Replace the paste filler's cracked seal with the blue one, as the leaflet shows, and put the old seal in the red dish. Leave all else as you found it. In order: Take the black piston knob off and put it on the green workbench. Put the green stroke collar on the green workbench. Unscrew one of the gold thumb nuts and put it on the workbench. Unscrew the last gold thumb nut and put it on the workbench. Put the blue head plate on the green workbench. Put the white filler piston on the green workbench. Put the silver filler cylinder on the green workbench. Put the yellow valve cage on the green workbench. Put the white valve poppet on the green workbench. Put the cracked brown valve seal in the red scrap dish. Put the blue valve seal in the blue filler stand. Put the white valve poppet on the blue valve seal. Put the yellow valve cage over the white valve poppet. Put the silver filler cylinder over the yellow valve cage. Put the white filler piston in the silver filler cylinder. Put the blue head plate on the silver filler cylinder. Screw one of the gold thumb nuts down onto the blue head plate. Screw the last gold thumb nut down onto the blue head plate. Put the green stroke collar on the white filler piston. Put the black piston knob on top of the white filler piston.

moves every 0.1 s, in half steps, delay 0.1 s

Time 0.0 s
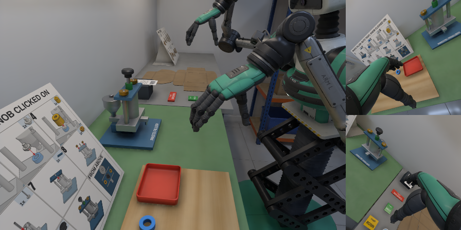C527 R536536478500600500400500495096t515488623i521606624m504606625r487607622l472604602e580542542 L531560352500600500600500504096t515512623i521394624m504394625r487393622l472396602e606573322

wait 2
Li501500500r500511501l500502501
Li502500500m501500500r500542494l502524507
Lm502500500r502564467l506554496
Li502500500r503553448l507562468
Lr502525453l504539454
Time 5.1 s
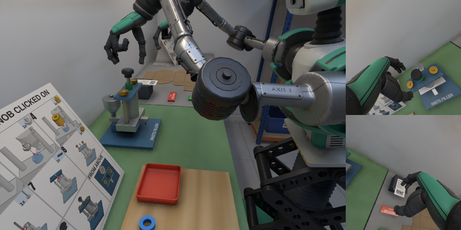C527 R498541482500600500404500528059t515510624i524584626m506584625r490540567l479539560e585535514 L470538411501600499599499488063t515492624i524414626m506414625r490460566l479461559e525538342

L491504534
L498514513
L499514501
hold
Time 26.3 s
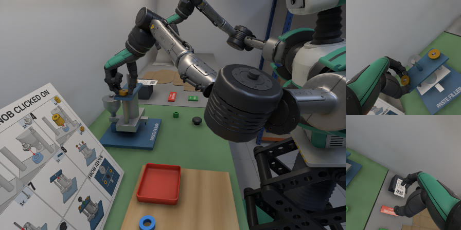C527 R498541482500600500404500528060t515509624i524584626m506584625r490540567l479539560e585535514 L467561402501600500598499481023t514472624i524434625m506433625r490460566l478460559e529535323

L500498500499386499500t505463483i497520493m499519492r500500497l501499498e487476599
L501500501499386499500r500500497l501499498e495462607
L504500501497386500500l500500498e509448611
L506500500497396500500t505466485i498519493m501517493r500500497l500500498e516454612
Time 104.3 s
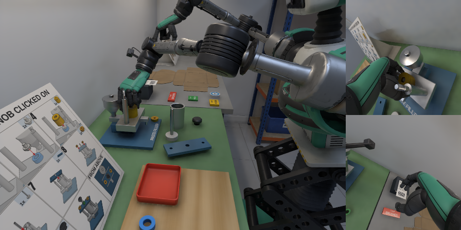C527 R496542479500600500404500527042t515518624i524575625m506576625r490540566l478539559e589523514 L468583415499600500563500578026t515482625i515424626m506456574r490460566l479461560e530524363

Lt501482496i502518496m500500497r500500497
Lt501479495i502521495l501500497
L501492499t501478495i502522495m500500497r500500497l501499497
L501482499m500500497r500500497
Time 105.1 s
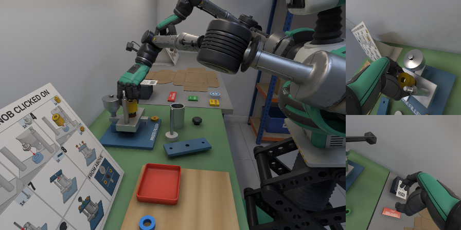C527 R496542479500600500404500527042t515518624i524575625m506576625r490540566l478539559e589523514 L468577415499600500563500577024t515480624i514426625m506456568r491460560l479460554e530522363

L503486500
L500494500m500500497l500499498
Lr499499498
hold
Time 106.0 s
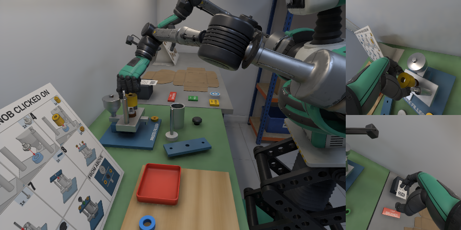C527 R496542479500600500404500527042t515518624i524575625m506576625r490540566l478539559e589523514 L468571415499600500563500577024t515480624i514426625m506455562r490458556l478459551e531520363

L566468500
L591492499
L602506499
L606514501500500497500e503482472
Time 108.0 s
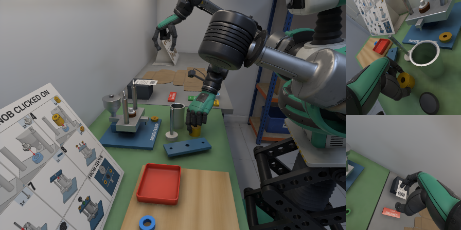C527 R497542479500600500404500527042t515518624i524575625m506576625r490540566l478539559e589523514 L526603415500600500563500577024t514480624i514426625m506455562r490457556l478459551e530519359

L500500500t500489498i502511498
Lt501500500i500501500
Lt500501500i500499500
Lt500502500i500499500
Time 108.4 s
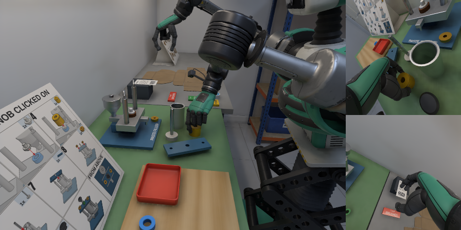C527 R496542479500600500404500527042t515518624i524575625m506576625r490540566l478539559e589523514 L526602415500600500563500577026t514481624i514425625m506455562r490457556l478459551e530519359

L500498500t500502500i500498500
L500496500t500502500i500498500
L500484500t500505500i500494500m500501504r500502504l500500502
L500468500t501505500m500501506l500501503
L496444499i501497500r500502507l501502506
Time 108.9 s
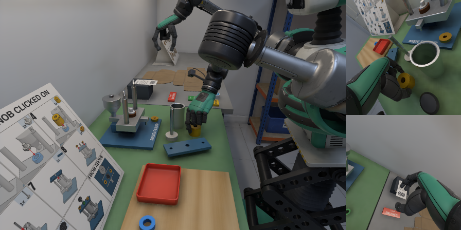C527 R496542479500600500404500527042t515518624i524575625m506576625r490540566l478539559e589523514 L526601415500600500563500577030t514484624i514422625m506455563r490457556l478459551e530518359

L489424500t501501500m500500506r500500504l501502505
L475410499m500500506r500500504l500500503e513460476
L460408499m500500505r500500502l500500502e515460475
L443418499m500500503r500500502l500500502e513468482
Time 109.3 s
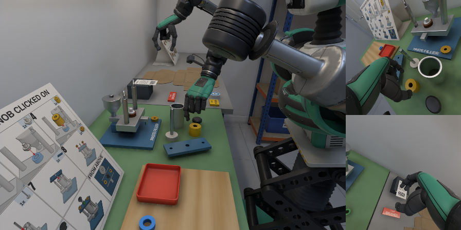C527 R496542479500600500404500527042t515518624i524575625m506576625r490540566l478539559e589523514 L523586415500600500563500577035t515488624i515419625m506456571r490459563l479461557e532512355

L428430500499500501500r500500502
L414446500497500503500
L405462500r500501501
L402474499497500503500r500501501
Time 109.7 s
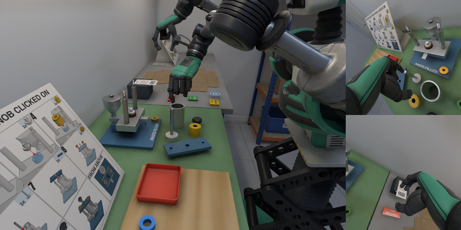C527 R497542478500600500404500527042t515518624i524575625m506576625r490540566l478539559e589523514 L508571415500600499563501577035t515487624i515419625m506456574r490459565l478461559e534507352

L400480499
L398484501499500504500e499512528
L401488501e498516538
L412502501499498504500e498524538
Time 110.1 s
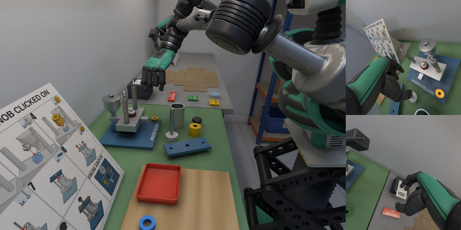C527 R496542478500600500404500527042t515518624i524575625m506576625r490540566l478539559e589523514 L486566415499600498563502577035t515487624i515419625m506456574r490460566l478461559e534510357

L428520500
L448544500
L465558501
L483560500
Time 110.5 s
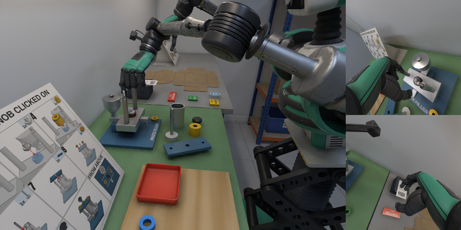C527 R496542479500600500404500527042t515518624i524575625m506576625r490540566l478539559e589523514 L470569415499600497562503578035t515487624i515419625m506456574r490460566l478461559e533516364

L496550501
L500540500
L500532500
L500516500
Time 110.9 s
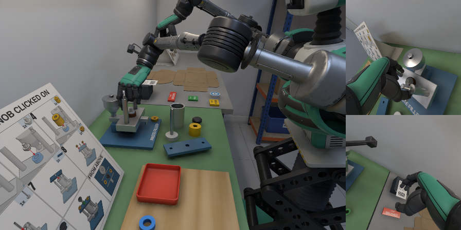C527 R496542479500600500404500527042t515518624i524575625m506576625r490540566l478539559e589523514 L468580415498600497563504578035t515487624i515419625m506456574r490460566l478461559e531522365

hold
hold
Lt500497500i500503500
Lt500495500i500505500
Li500505500
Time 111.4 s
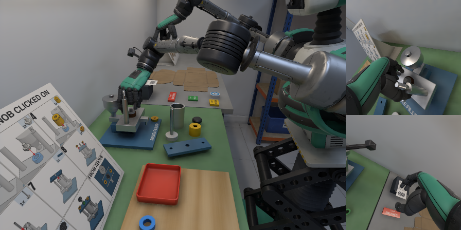C527 R496542479500600500404500527042t515518624i524575625m506576625r490540566l478539559e589523514 L468583415498600497563504578033t515486624i515420625m506456574r490460566l478461559e531523365

L501500501t500496500i500505500
Lt500496500i500505500
Li500505500
L501500499t500496500i500505500
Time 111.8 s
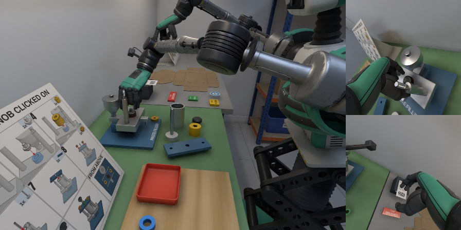C527 R496542479500600500404500527042t515518624i524575625m506576625r490540566l478539559e589523514 L468583416498600497563504578025t515481624i515426625m506456574r490460566l478461559e531523365

Lt500496500i500505500
Lt500496500i500505500
Lt500496500i500505500
Lt500496500i500505500
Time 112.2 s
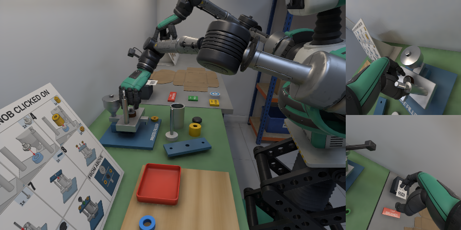C527 R496542479500600500404500527042t515518624i524575625m506576625r490540566l478539559e589523514 L468583415498600497563504578018t515477624i515432626m506457574r490460566l478461559e530523365

Lt500496500i500505500
Lt500496500i500505500
Lt500496500i500506500
Lt499495500i500506500
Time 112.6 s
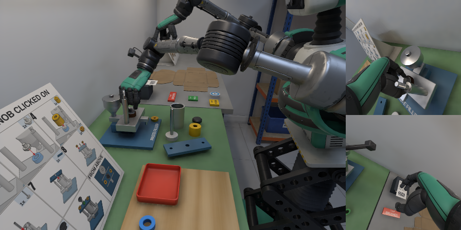C527 R496542479500600500404500527042t515518624i524575625m506576625r490540566l478539559e589523514 L468583415498600497563504578010t515472624i516438626m506456574r490460566l478461559e530523365

Li500505500
Lt500496500
Lt500495500i500501500
Lt500495500
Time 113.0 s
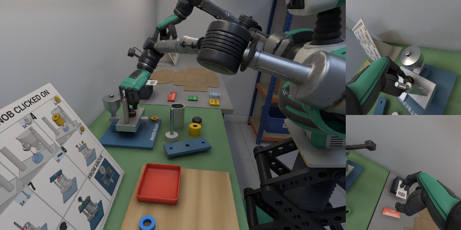C527 R496542478500600500404500527042t515518624i524575625m506576625r490540566l478539559e589523514 L468583415498600497563504578003t515468624i516442626m506456574r490460566l478461559e530523365

Lt500498500i501505499
L500500500t501496498i502510497m500500499r500500499l501500499
L500498500t501492497i502514495m500500497r500500497l501500497
L500494500t501490496
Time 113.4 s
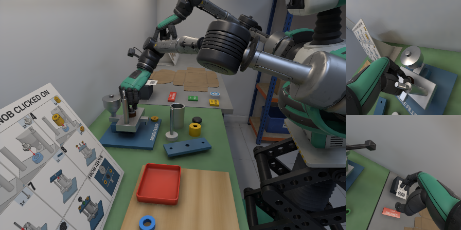C527 R496542478500600500404500527042t515518624i524575625m506576625r490540566l478539559e589523514 L468583415498600497562504578001t515466624i516443626m506456573r490460566l479461559e530523365

L501486501t501489497i502513496m500500497r500500497e504488504
L501480501m500500497r500500497l501500498
L503480500t501489497m500500497l501499498
L501488499t501488496m500500497r500500497l500500498
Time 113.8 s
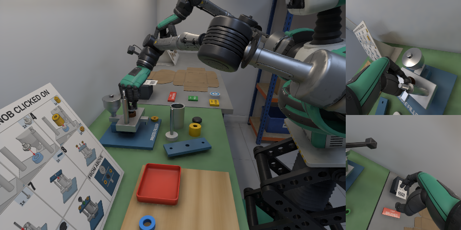C527 R496542479500600500404500527042t515518624i524575625m506576625r490540566l478539559e589523514 L468580416497600497563504578001t515466624i516444626m506456569r490460562l479461555e531521365

Lt501489497m500500497r500500497l500500498
hold
Li502511496m500500497r500499497l500499498
L501496501t502490497i502510496m500500497
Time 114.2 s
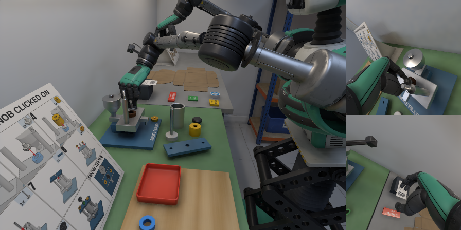C527 R496542479500600500404500527042t515518624i524575625m506576625r490540566l478539559e589523514 L468579415498600497563504578001t515466624i516445626m506456566r490460559l479460553e531521365

L501482501t501491497
L500462500i501509497m500499498r500499499l500499499
L500432497t501489496i501511496
L501408496t502488497r499499499
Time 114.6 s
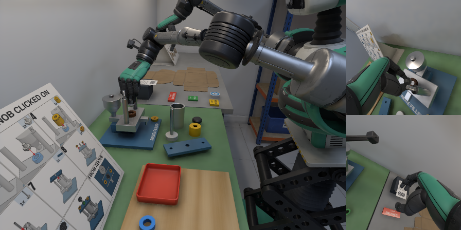C527 R496542479500600500404500527042t515518624i524575625m506576625r490540566l478539559e589523514 L468574416498600497563504578001t515466624i517444626m506456563r490459557l478459552e532519365

L503398486i502512496r499499499e516456496
L503404475499502499500e519454482
L502430462500514500500r500499499
L502462456500526500500
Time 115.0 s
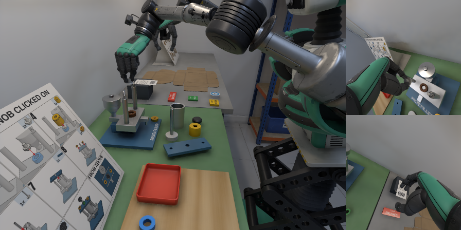C527 R496542479500600500404500527042t515518624i524575625m506576625r490540566l478539559e589523514 L468553412498600497564504577001t515466624i517444626m506455563r490458556l478458551e535511364

L504484449500532500500t501491497i501511496
L505496445500536500500t501492497i500510496r500499500
L505506439500538500500t501493498i500509497
L505516436500540500500t502490497i502509497
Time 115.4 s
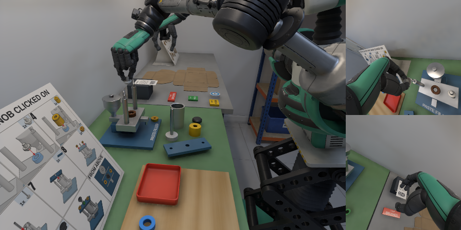C527 R496542478500600500404500527042t515518624i524575625m506576625r490540566l478539559e589523514 L469551401497600498581504559001t515466624i516444626m506455563r490457556l478458551e535505345

L505524436500538500500t502488496i502511496e516506398
L505530439500538500500e520510406
L507534446500538500500
L507544452500536500500i502512496
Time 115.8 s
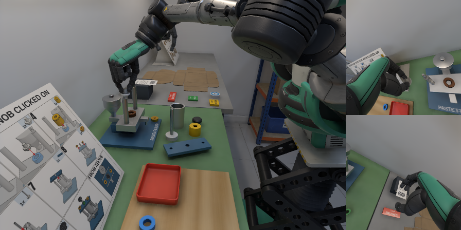C527 R496542478500600500404500527042t515518624i524575625m506576625r490540566l478539559e589523514 L470557386496600499596504529001t516466624i516444626m506455563r490457556l478458551e539508319

L504566455500524500500
L502588459500510500500
L501604475e498534477
L500610489500500500500e489532497
